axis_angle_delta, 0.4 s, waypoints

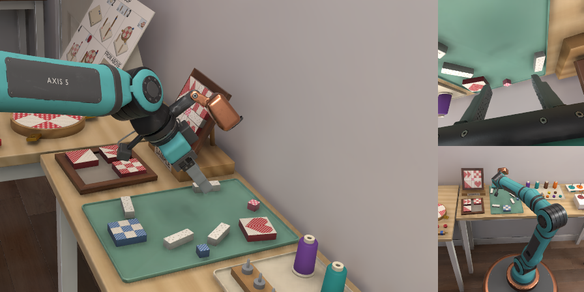R 479 333 78, 59 16 -79, -26 97 1, 69. Camera 366 -694 635, 13 90 -43, 99 -10 9

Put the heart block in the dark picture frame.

position: 10.5 -7.5 -1.9; rotation: -0.11 -0.07 -0.99 4.4
